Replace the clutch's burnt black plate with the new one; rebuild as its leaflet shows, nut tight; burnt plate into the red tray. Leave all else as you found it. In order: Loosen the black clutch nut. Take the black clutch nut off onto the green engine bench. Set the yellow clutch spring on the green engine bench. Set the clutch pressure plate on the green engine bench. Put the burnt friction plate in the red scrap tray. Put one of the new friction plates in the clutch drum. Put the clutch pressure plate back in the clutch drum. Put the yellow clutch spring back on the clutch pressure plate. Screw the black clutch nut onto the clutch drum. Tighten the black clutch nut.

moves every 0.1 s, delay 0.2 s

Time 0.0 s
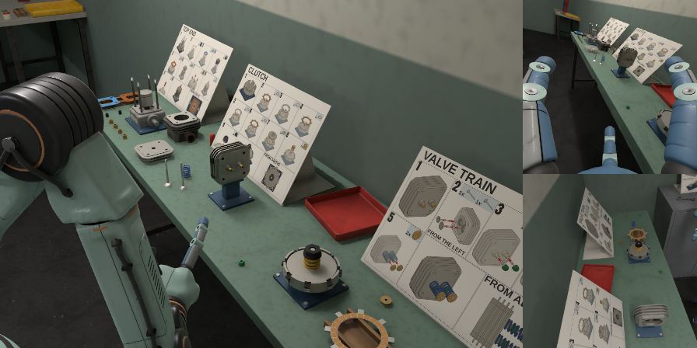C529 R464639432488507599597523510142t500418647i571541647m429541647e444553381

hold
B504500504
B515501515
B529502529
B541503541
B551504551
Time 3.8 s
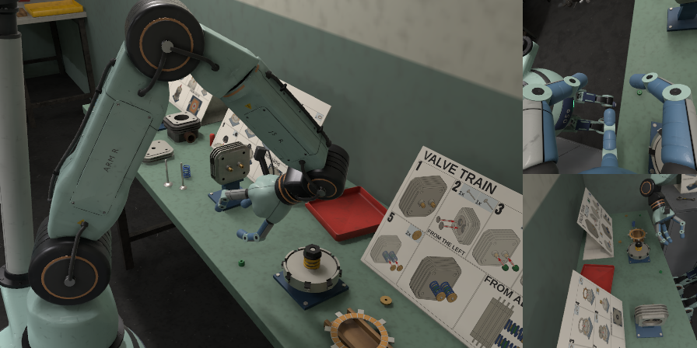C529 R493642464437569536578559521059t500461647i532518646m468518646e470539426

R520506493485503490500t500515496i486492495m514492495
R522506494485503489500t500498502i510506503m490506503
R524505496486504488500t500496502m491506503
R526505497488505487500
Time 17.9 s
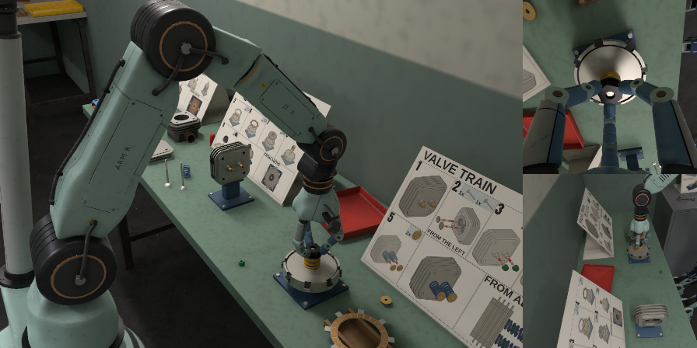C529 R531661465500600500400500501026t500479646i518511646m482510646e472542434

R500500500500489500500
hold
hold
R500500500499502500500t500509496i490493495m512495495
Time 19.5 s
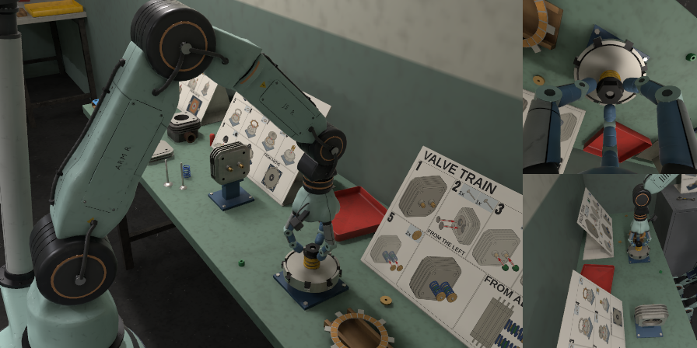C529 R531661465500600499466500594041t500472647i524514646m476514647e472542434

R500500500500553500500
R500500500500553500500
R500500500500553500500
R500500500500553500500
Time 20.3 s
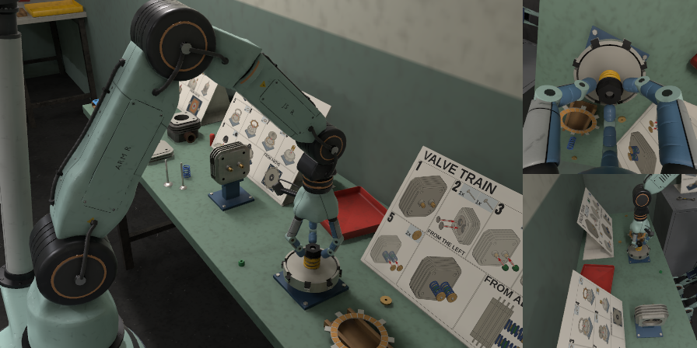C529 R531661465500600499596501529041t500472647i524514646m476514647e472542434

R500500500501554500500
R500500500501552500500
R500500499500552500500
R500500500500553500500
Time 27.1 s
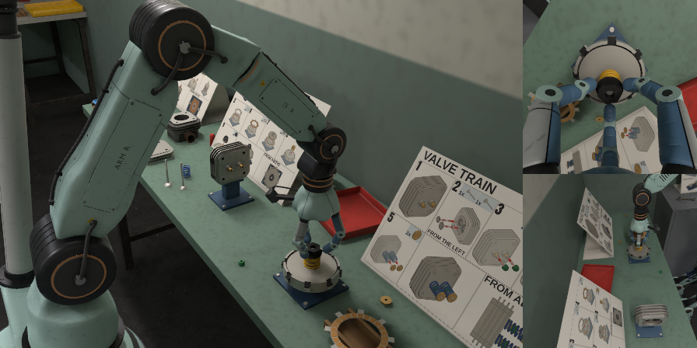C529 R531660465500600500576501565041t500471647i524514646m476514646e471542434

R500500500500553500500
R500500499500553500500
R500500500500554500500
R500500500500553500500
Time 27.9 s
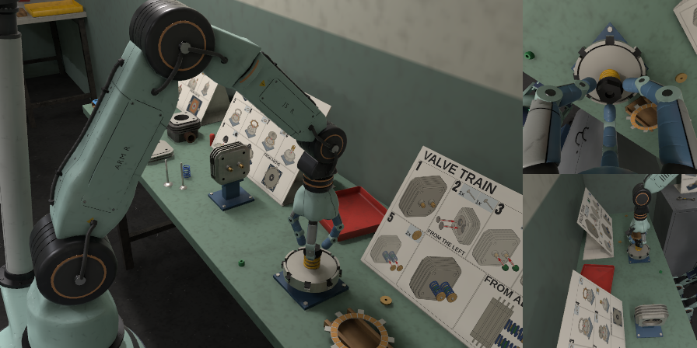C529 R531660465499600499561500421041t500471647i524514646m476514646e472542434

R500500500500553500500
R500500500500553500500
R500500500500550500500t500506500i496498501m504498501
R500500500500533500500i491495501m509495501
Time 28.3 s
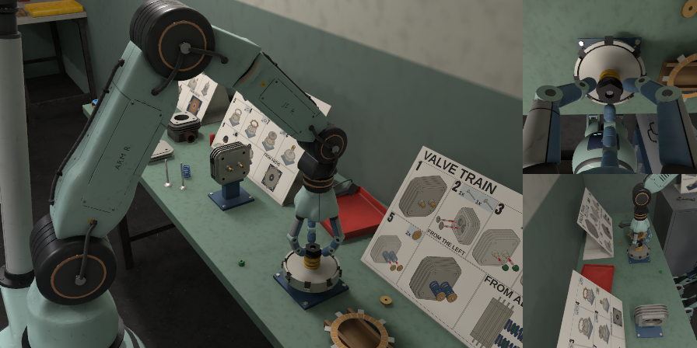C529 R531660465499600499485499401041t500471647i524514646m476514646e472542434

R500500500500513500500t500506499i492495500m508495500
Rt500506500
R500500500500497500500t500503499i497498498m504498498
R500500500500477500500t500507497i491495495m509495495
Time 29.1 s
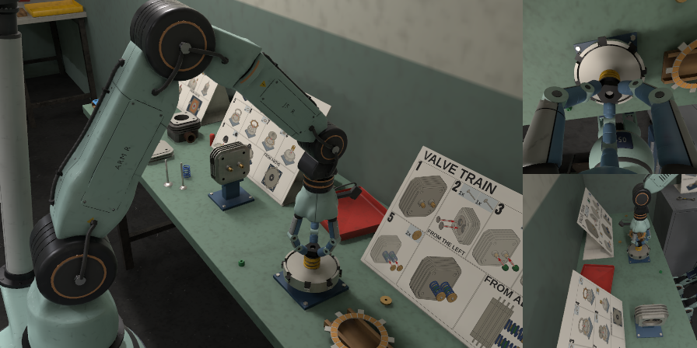C529 R531660465500600499510499400025t500479646i517511646m482510647e472542434

R500499500500445500500
R500499500500445500500
R500499500500445500500
R500499500500445500500
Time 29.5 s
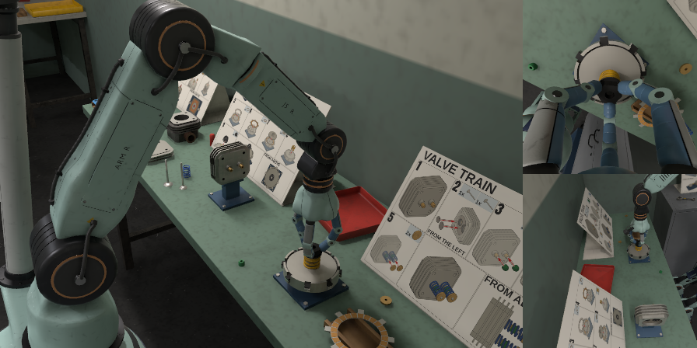C529 R531660465500600499580500440025t500479646i517511646m482510647e471542434

R500499500500445500500
R500499500500445500500
R500499500500445500500
R500499500500445500500
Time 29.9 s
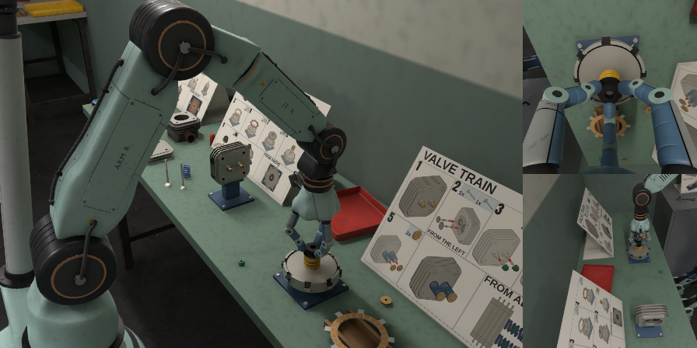C529 R531660465500600499598500519025t500479646i517510646m482510647e471542434

R500499500500445500500
R500499500500445500500
R500499500500445500500
R500499500500445500500
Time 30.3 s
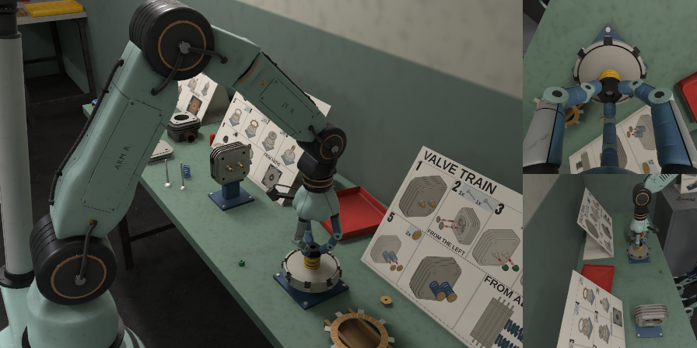C529 R531660465500600500551501586025t500479646i517511646m482510647e471542434

R500499500500445500500m516493492
R500499500500445500500
R500499500500446500500
R500499500500445500500
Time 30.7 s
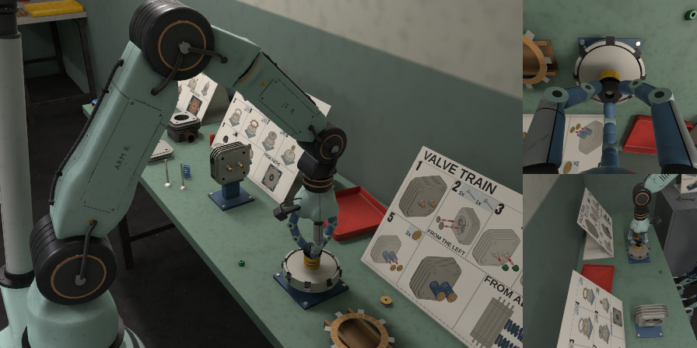C529 R531660465499600500471500596025t500479646i517510646m482510647e471542434

R500499500500445500500
R500499500500444500500
R500499500500445500500
R500499500500445499500
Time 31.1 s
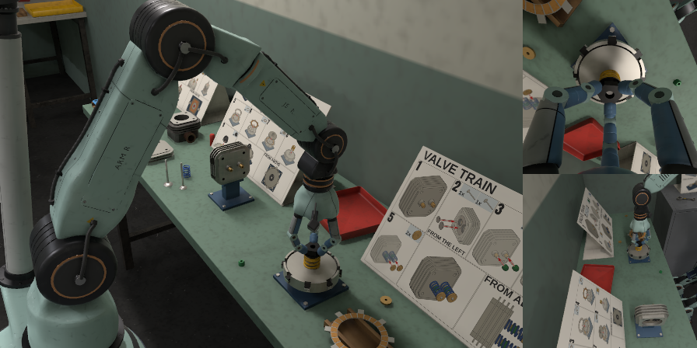C529 R531660465499600499410499543025t500479646i517510646m482510647e472542434

R500499500500449499500
R500499500500468500500
R500500500500489500500
Rt500509496i488493494m513494494
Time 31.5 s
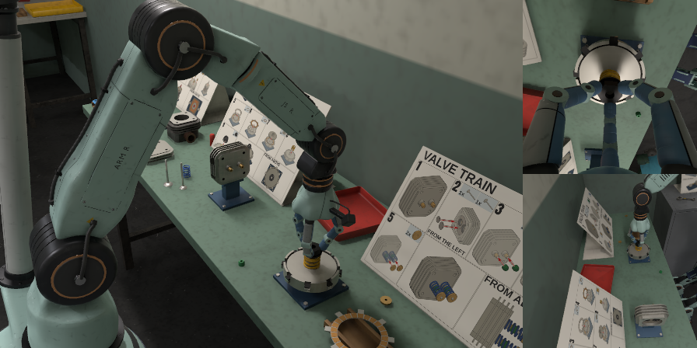C529 R531660465500600499403499475025t500480646i517510646m482511646e471542434

R500499500500500500500t500507497i490494495m511496495
hold
Rt500506498i493495497m508497497
R500500500500502500500t500502499i497498499m503499499
R500500500500504500500t500499500i501500500m499500500
R500500500500508500500t500497500i502502500m497501500
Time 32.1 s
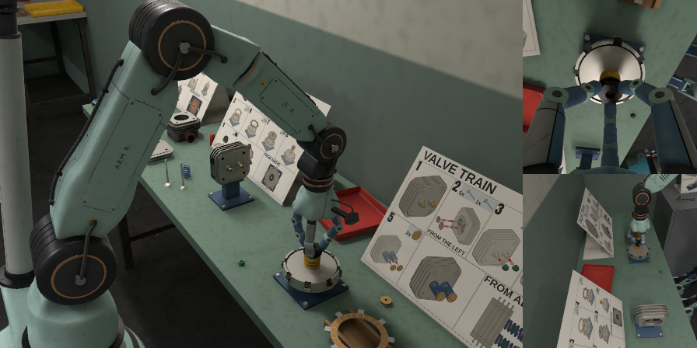C529 R531660465500600499403499474026t500479646i518511647m482511647e471542434

R500500500500515500500t500495500i504503500m496502500
R500500500500530500500t500493500i506504500m494503500
R500500500500544500500t500495500i505502500
R500500500500551500500t500498500i503501500m497501500
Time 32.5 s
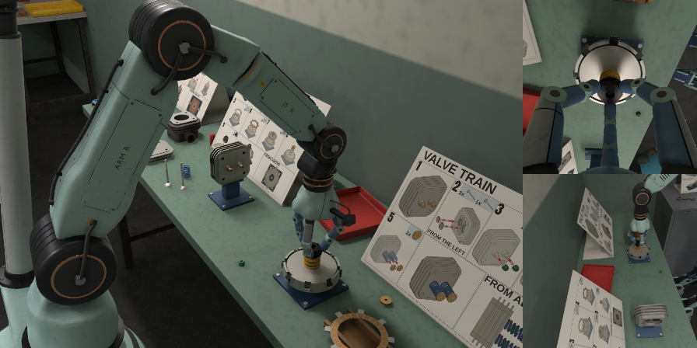C529 R531660465500600499400500493034t500475646i521513647m479513647e471542434

R500500500500552500500
R500500500500552500500
R500500500500551500500
R500500500500552500500
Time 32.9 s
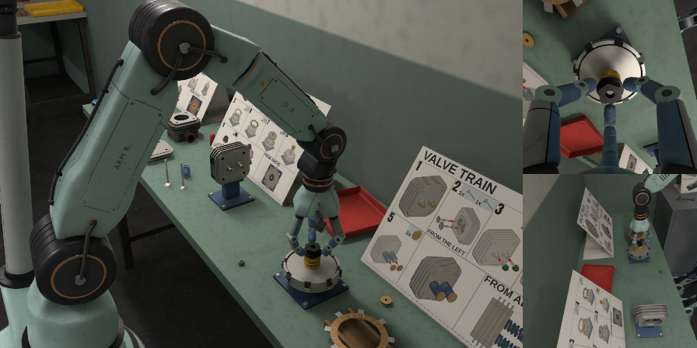C529 R531660465500600499430500572041t500472646i525514647m475514647e471542434

R500500500500552500500
R500500500500552500500
R500500500500552500500
R500500500500552500500
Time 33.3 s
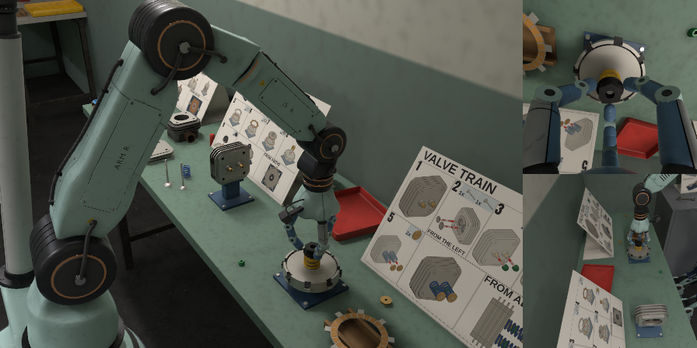C529 R531660465500600499492501600041t500472646i525514647m475514647e471542434

R500500500500552500500
R500500500500552500500
R500500500501552500500
R500500500501551500500
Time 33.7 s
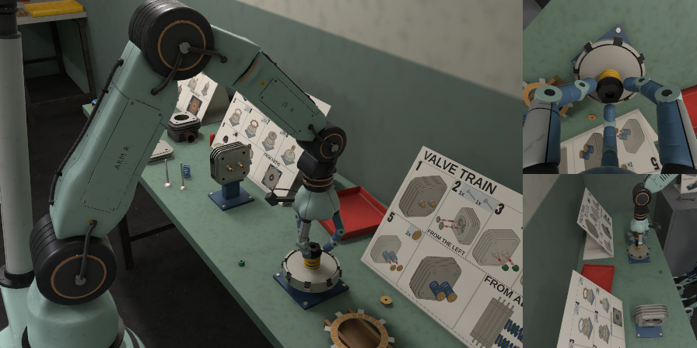C529 R531660465500600499566501575041t500472646i525514647m475514647e471542434

R500500499500551500500
R500500500500552500500
R500500500500552500500
R500500500500552500500
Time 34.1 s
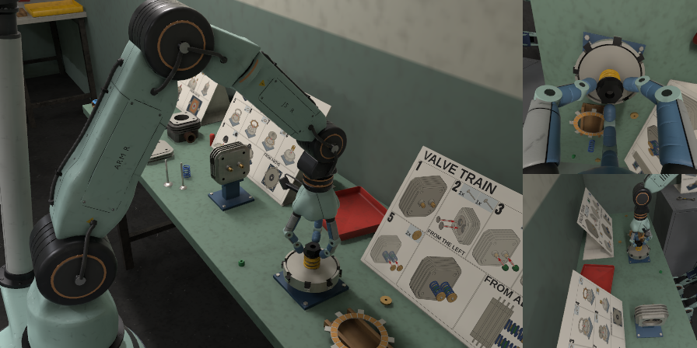C529 R531660465500600499600500506041t500472646i525514647m475514647e471542434

R500500500500552500500
R500500500500553500500
R500500500500552500500
R500500500500552500500
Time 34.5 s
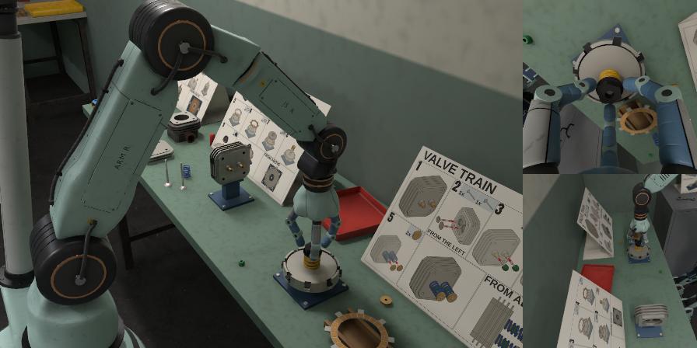C529 R531660465500600499574500433041t500472646i525514647m475514647e471542434

R500500500500552500500
R500500500500552500500
R500500500500549500500t500505500i495497500m505497500
R500500500500532500500t500510500
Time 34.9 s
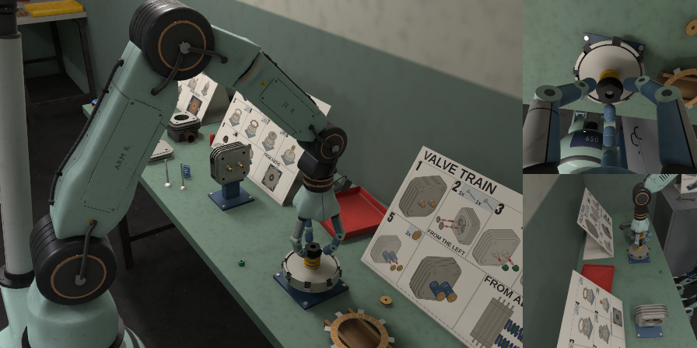C529 R531660465499600499504499400041t500472646i525514647m475514647e472542434

R500500500500512500500t500507501i495497500m505497500
R500500500500503500500t500505500i495497500m505497500
R499500500500497500500t500501499i498499499m502499499
R499500500500478500500t500506497i494496497m507496497
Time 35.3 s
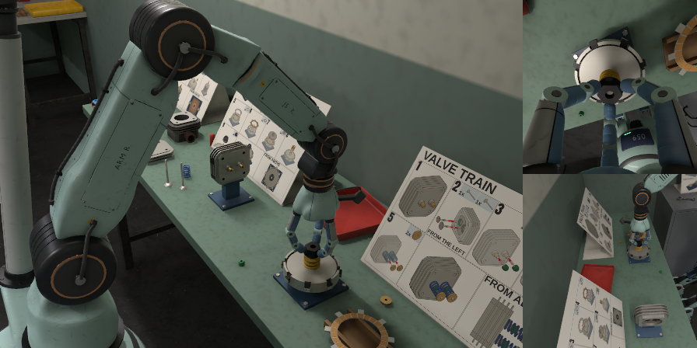C529 R531660465499600500466499406029t500479647i520512647m480511647e472542434

R500500500500459500500t500510495i489493494m512493494
R500500500500451500500t500510496i490493495m510495495
R500499500500449500500t500510496i489493495m511495495
R500499499500448500500t500511496i488492494m512494494
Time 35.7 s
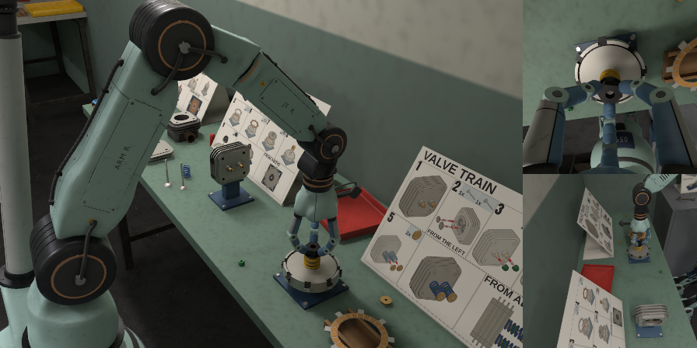C529 R531660465499600499506499400026t500480646i518511646m482510646e472542434

R500499499500449500500t500512495i487491493m514493493
R500499500500449500500
R500499500500449500500
R500499500500449500500i487490493
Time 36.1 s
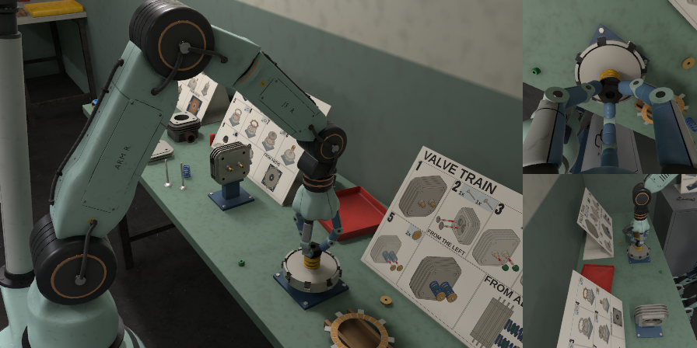C529 R531660465499600499574500433025t500480646i518511646m482510646e471542434

R500499500500449500500
R500499500500449500500
R500499500500449500500
R500499500500449500500
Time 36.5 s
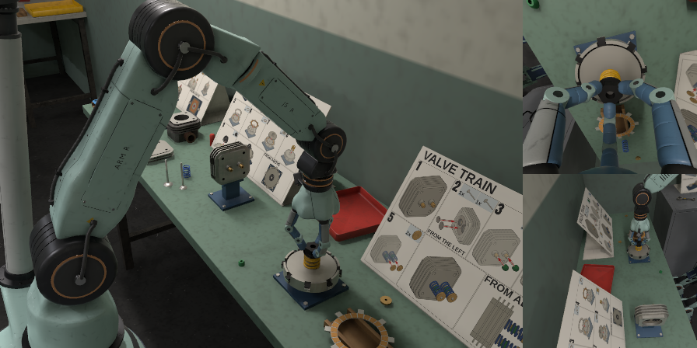C529 R531660465500600499600500504025t500480646i518511646m482510646e471542434

R500499500500449500500
R500499500500449500500
R500499500500449500500
R500499500500449500500
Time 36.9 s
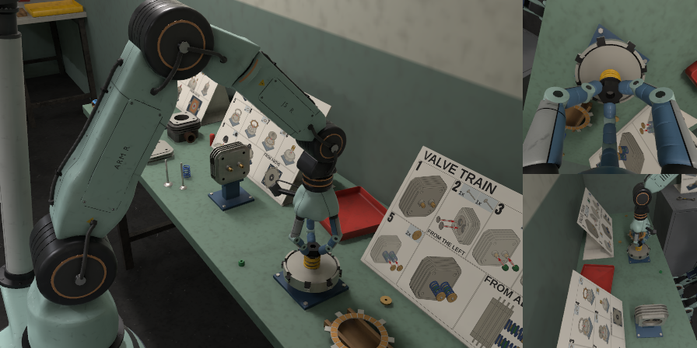C529 R531660465500600499568501573025t500480646i518511646m482510646e471542433

R500499500500449500500
R500499500500450500500
R500498500500449500500
R500498500500449500500i488489493
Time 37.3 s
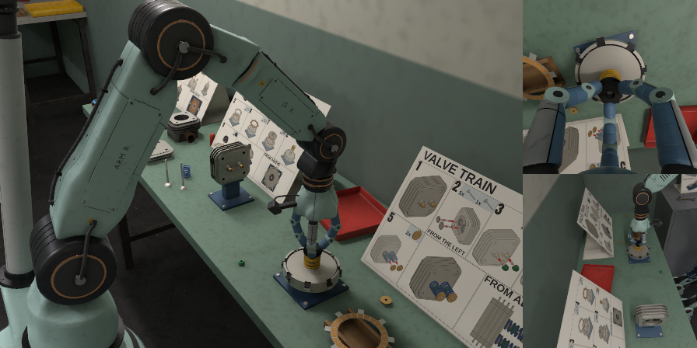C529 R531660465500600499497501600025t500480646i518511646m482510646e471542433

R500498500500449500500
R500498500500449500500
R499498500500449500500
R499498500500449500500
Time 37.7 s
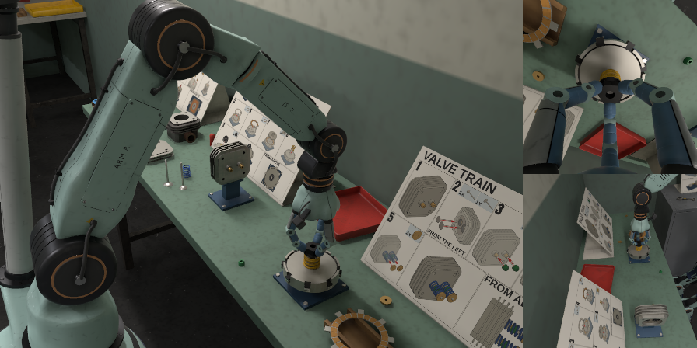C529 R531660465500600500428500570025t500480646i518510646m482510646e471542433

R500499500500453500500
R500500500500471500500
R500500500500489500500i486491493m512492494
Rt500510496i488493494m509493495
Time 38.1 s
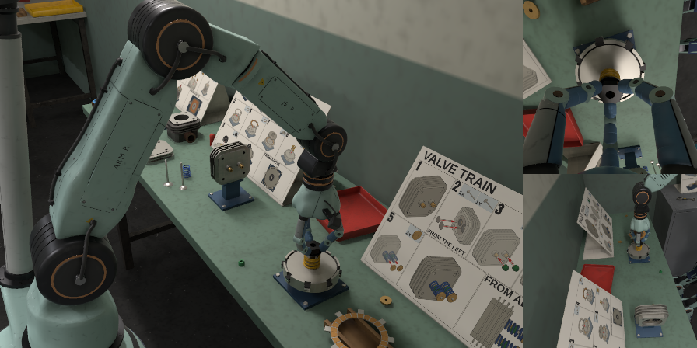C529 R531659465499600499400499506025t500480646i519509646m483511646e471542433

Rt500508496i491494495m507494496
hold
R500497500
R500495500t500509497
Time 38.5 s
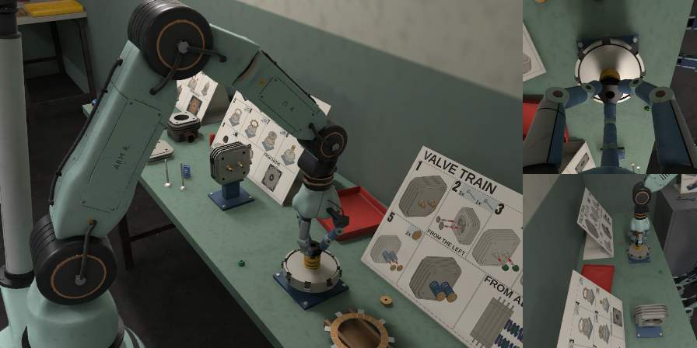C529 R531659465499600499400499502026t500480646i519510646m483510646e471542433

R500494500
R500495500
R500497500
Rt500510496i489493495m508493496
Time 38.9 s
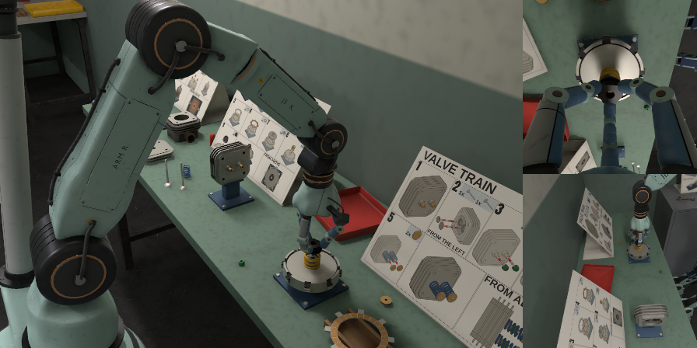C529 R531657465499600499400499502026t500479647i519510646m483510646e470541433

Rt500511495i488492494m510492495
Rt500513494i486491493m511491494
hold
hold
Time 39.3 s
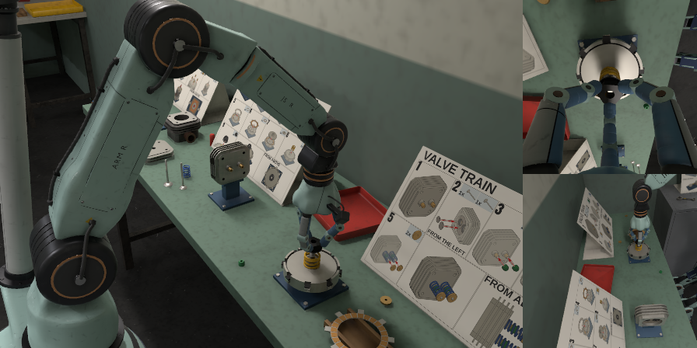C529 R531657465499600499400499502025t500480647i519510646m483510646e470541433

hold
hold
R500501500
hold
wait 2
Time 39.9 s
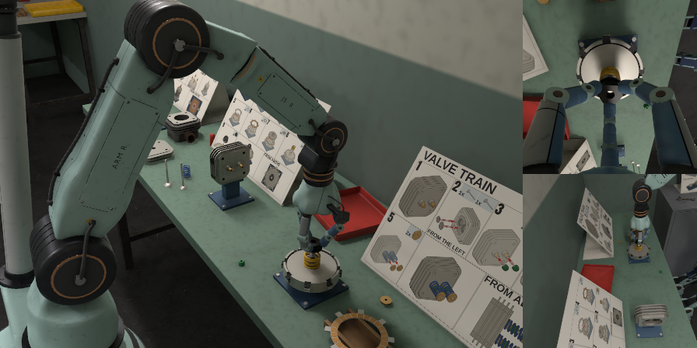C529 R531657465499600499400499502025t500480646i518510646m482510646e470541433

R497499502500504500500
R495499505500508500500
R492500508500512500500
R490500510500515500500
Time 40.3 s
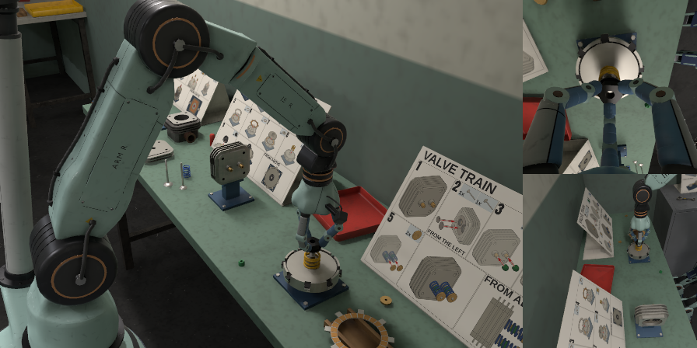C529 R530657466499600499400499508025t500480646i518510646m482510646e470541433

R489500511500517500500
R489499512500518500500
R488499513500519500500
R488500512500519500500
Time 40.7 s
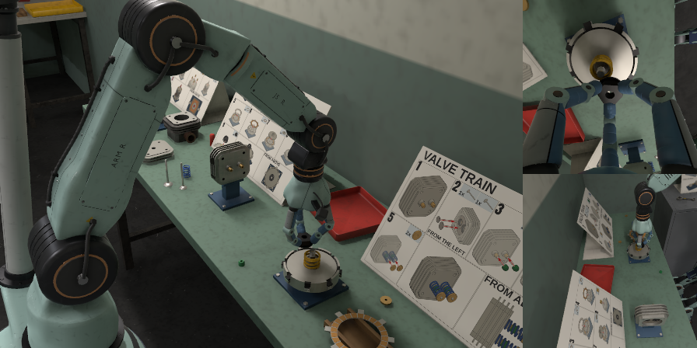C529 R525657471500600499405500532025t500480646i518510646m482510646e467540434

R488500512500518501500
R489500512500518501500
R489500512501518500500
R488500512501518500500
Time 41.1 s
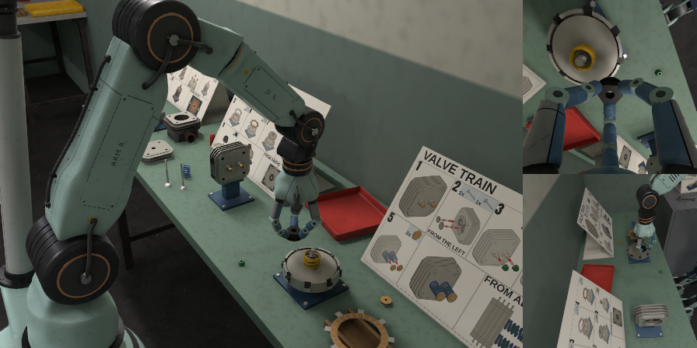C529 R520657476499600499419500558025t500480646i518510646m482510646e466540435

R488500512500518500500
R489500512500518500500
R489499512500518500500
R488500512500518501500
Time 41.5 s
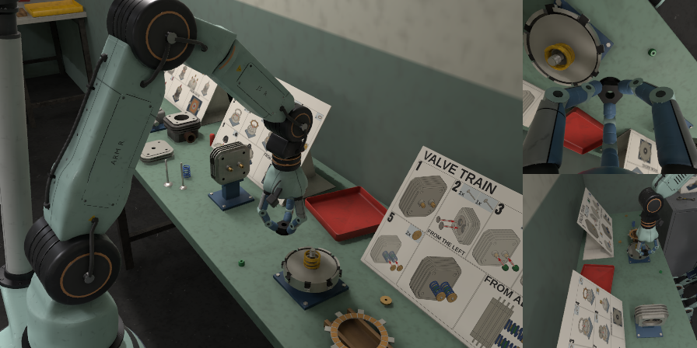C529 R515657481500600499438500578025t500480646i518510646m482510646e464539437

R488505512500518501500
R489512512500518500500
R492529508500513500500
R496544505501507500500
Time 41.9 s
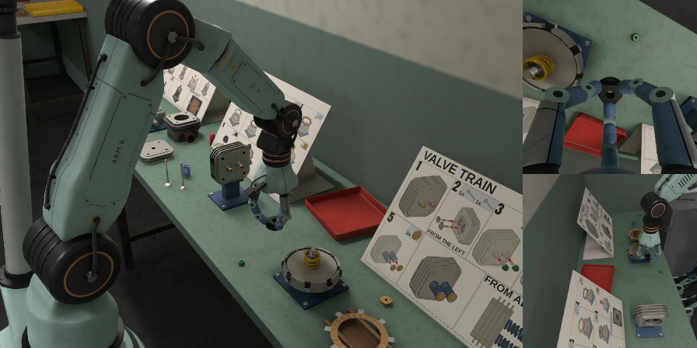C529 R509659487500600499461501592025t500480646i518510646m482510646e464540439

R499545502501503500500
R500538500
R500526499
R500516500t501510496i490493495m508493496
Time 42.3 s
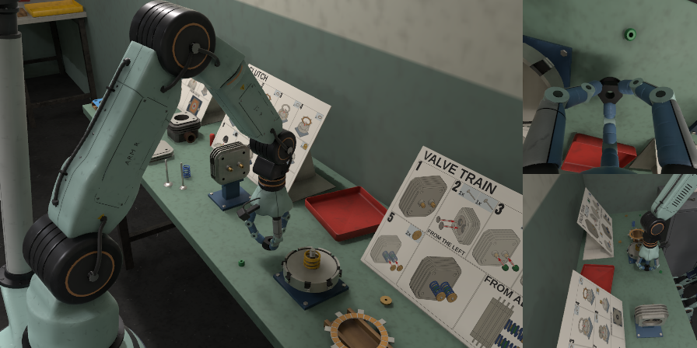C529 R508678488499600500468500595025t500480646i518510646m482510646e471547448

R500507500t500503499i497498499m503498499
Rt500499500i501501500m499501500
Rt500497500i503501500m497502500
Rt500495500i504502500m496502500
